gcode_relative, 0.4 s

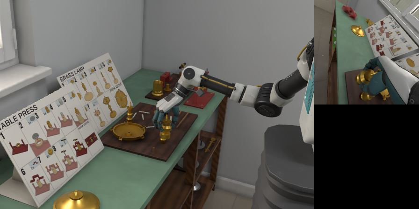R 493 -402 130, 0 0 -100, 76 65 0, 36, tips 15 21 124, 24 72 125, 5 73 125, -10 43 56, -22 42 51. Base. Camera 245 914 834, 20 -89 -41, -97 -24 5

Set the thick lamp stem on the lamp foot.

G91 G1 X-0.9 Y0.2 Z0.3 A0.0 B0.0 C0.0 S21.5
M100 (base) 3.3 -2.3 2.8
